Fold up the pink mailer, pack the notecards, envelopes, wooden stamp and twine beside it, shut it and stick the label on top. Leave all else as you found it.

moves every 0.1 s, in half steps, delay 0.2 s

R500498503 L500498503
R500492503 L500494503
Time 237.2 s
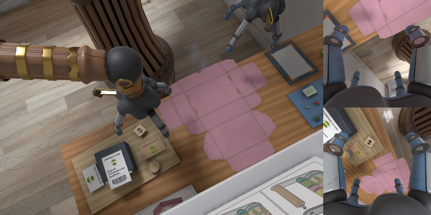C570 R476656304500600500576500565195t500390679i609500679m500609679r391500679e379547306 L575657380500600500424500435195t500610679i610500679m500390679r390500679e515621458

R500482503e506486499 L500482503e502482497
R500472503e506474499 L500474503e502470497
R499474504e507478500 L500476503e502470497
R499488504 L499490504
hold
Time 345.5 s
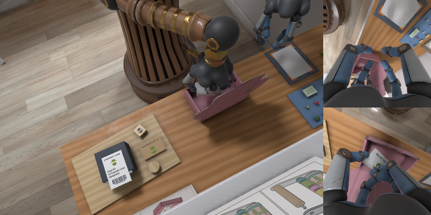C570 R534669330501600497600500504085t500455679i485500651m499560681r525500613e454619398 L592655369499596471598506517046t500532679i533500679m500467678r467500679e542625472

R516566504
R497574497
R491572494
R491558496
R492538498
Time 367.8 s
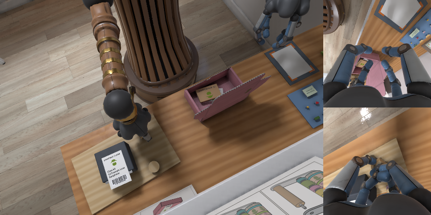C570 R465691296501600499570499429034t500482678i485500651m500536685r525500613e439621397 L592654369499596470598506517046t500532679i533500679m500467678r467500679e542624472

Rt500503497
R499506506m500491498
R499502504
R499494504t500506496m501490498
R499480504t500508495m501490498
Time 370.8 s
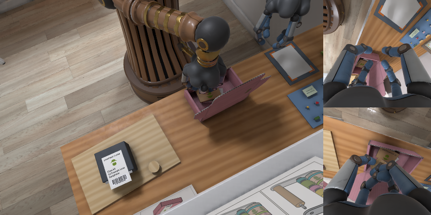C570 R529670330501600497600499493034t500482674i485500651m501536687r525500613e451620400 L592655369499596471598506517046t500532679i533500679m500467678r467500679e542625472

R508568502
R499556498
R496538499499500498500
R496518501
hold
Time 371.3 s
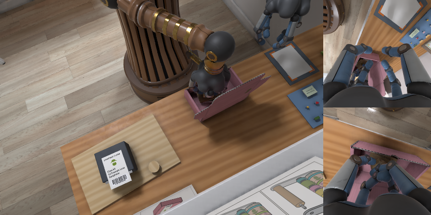C570 R534686332501600497600499493034t500482674i485500651m501536687r525500613e453619400 L592655369499596471598506517046t500532679i533500679m500467678r467500679e542625472

Rt500509494m500488497
Rt500511493
Rt500494499m499508499
Rt500486502m498508499
Rt500486501m498508499
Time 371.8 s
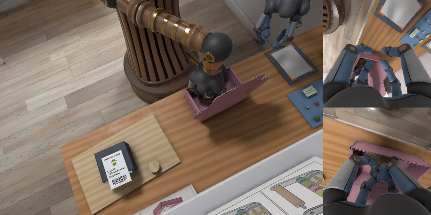C570 R534686332502600497600497493033t500484673i485500651m501536687r525500613e452620401 L592655369499596470598506517046t500532679i533500679m500467678r467500679e542624472

Rt500486501m498508499
Rt500493499m498508499
Rt500498499m499508498
Rt500501500m501508498
R498498500t500501501m502501497
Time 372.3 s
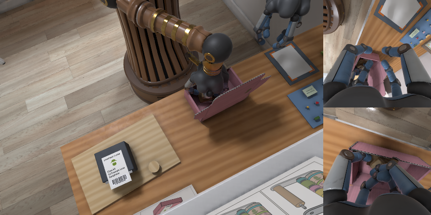C570 R534687332502600497600498493059t500465674i485500651m498543684r525500613e452620401 L592655369499596471598506517046t500532679i533500679m500467678r467500679e542625472

Rt500503501m502490496
Rt500503501m501488497
Rt500502501
Rt500500502
Rt500499502m500498500
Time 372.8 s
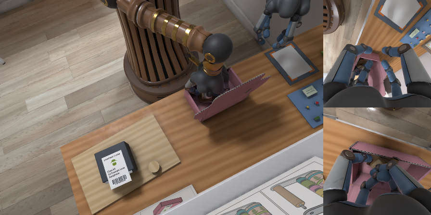C570 R534687332502600497600498493050t500468675i485500651m500538679r525500613e452620401 L592655369499596471598506517046t500532679i533500679m500467678r467500679e542625472

R498490501t500498502
R495450503t500500501
R487412503t500501499
R464408489t500502499
R437428472
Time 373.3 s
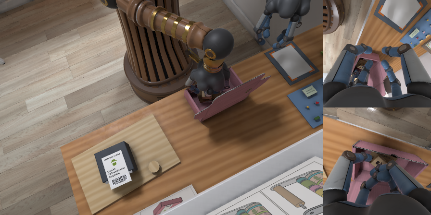C570 R533680332502600496600498493049t500467678i485500651m500535679r525500613e452620401 L592655369499596471598506517046t500532679i533500679m500467678r467500679e542625472

R416456455502506500500t500501499
R404480446501512502500
R399494443501516502500
R399498443502520500500
R403500440502524500500
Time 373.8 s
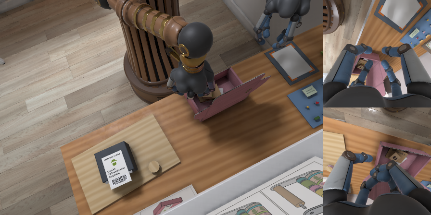C570 R514666322502600497599498488046t500469676i485500651m500535679r525500613e447621401 L592655369499596470598506517046t500532679i533500679m500467678r467500679e542625472

R412500431501526502500
R430498415501524502500
R452500402501522502500
R466500395500522502500
R470500392500522502500e527466420
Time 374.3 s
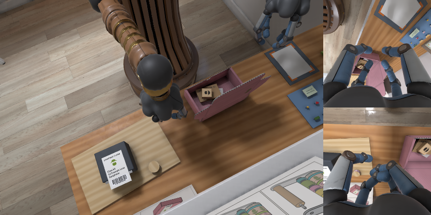C570 R491667302501600499594498466046t500469676i485500651m500535679r525500613e444620396 L592654369499596470598506517046t500532679i533500679m500467678r467500679e542625472

R475498391500522500500
R476500394500522500500
R475506397498520501500
R477516408498518501500
R485540441
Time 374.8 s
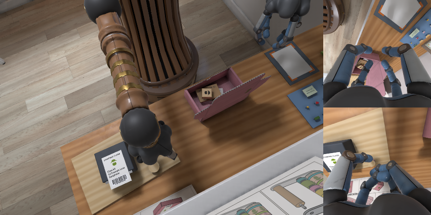C570 R483668272500600501585500448046t500469676i485500651m500535679r525500613e450610373 L592655368499596471598506517046t500532679i533500679m500467678r467500679e542625472

R494560474496504499500
R499544496496502499500
hold
hold
hold
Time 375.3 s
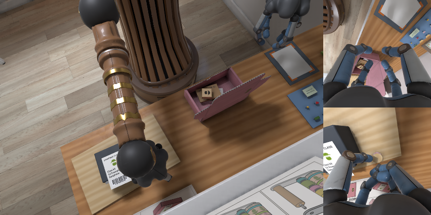C570 R480678260500600501581500441046t500469676i485500651m500535679r525500613e452602361 L592655368499596471598506517046t500532679i533500679m500467678r467500679e542625472

hold
hold
R500524500
R499548498
R498554500
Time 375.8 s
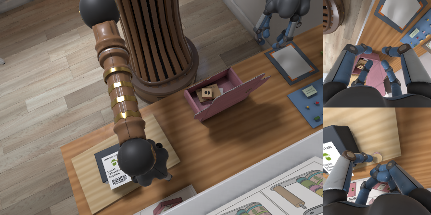C570 R480679260500600500581500442046t500469676i485500651m500535679r525500613e451602361 L592655368499596471598506517046t500532679i533500679m500467678r467500679e542625472

R498544501
R499532504
R500520502
R500508502
R500502502
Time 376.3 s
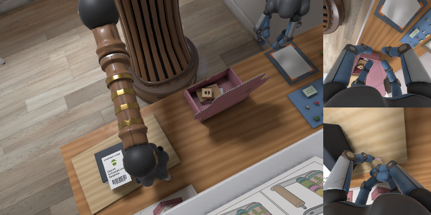C570 R480691260500600500581500442046t500469676i485500651m500535679r525500613e452600359 L592655368499596471598506517046t500532679i533500679m500467678r467500679e542625472

hold
hold
Rt500512501m500492501
Rt500513501
Rt500512500m499492500
Rt500509498m499492500
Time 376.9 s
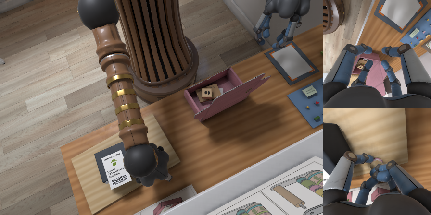C570 R480692260501600500581499442038t500475677i485500651m500533680r525500613e452600359 L592655369499596471598506517046t500532679i533500679m500467678r467500679e542625472

Rt500515493m498492500
Rt500519489
Rt500517490m498490499
Rt500511493
Rt500506496
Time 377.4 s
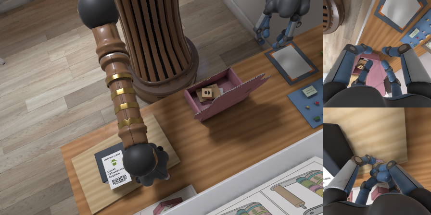C570 R480691260501600499581499442031t500483677i485500651m500533683r525500613e452600359 L592654369499596470598506517046t500532679i533500679m500467678r467500679e542625472

Rt500501498
hold
hold
R497506505t500506496
Rm498491498
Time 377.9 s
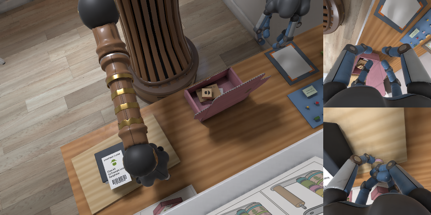C570 R480691260501600499581499442033t500478678i485500651m500530684r525500613e452600359 L592655369499596471598506517046t500532679i533500679m500467678r467500679e542625472

Rt500507496
Rt500508495m498490498
Rt500509495
R497506505t500510494
R497500505t500512493
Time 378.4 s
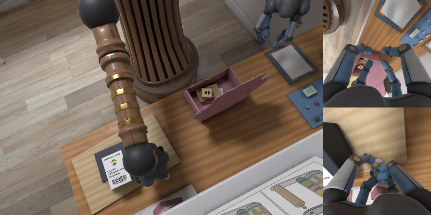C570 R480691260501600499581498442032t500478677i485500651m500530684r525500613e452601359 L592655369499596471598506517046t500532679i533500679m500467678r467500679e542625472

R497492503t500513493
R498478501t500514492
R500462502t500514492m499488497
R499452504m499487497
R499456504m498486497
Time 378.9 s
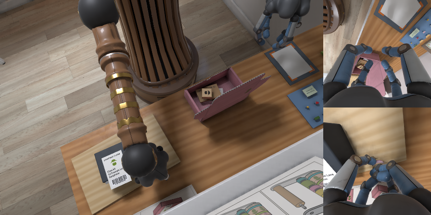C570 R480688260501600500581499442032t500483675i485500651m499534687r525500613e452601360 L592655368499596471598506517046t500532679i533500679m500467678r467500679e542625472

R499474504t500508494m498486496
Rt500505495m499486497
hold
hold
R501454506500496500500
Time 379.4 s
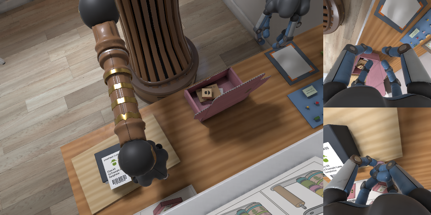C570 R480681260500600500581500442032t500486673i485500651m497537689r525500613e451602361 L592655369499596471598506517046t500532679i533500679m500467678r467500679e542625472

R504416519500488500500
R512428552500470502500
R518462587500452502500
R523486602500440500500
R524494605500436500500
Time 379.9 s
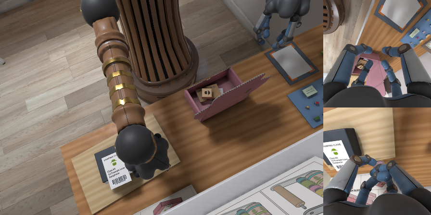C570 R482668268500600499590500455033t500484673i485500651m497536689r525500613e450605366 L592655368499596471598506517046t500532679i533500679m500467678r467500679e542625472

R524500606501436502500
R524500606501436502500
R526500605500436500500
R531498602500434500500
R547498594501432502500
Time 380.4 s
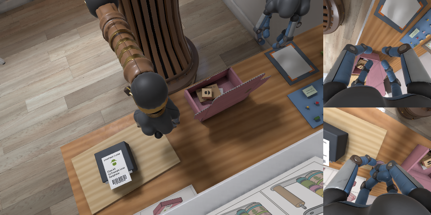C570 R489666295500600497599500513032t500484673i485500651m497536689r525500613e445617387 L592655369499596471598506517046t500532679i533500679m500467678r467500679e542625472

R565500581501430502500
R580500569500428500500
R589500558500428500500
R590500552500436500500
R589502550500448500500
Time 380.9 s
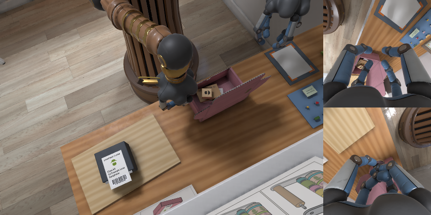C570 R506666317501600497570502571032t500484673i485500651m497536689r525500613e443621400 L592655369499596471598506517046t500532679i533500679m500467678r467500679e542625472

R589504542500466500500
R590508536500482498500
R591510530500492498500
R586514527
R567530520
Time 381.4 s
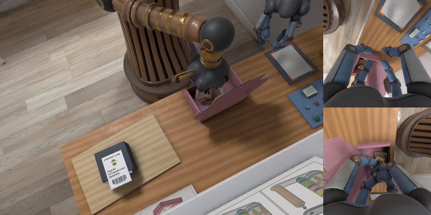C570 R531668328501600497540503591032t500485673i485500651m497536689r525500613e451619396 L592655369499596471598506517046t500532679i533500679m500467678r467500679e542625472

R546550513
R524562504
R506566499
R497554497
R494536499
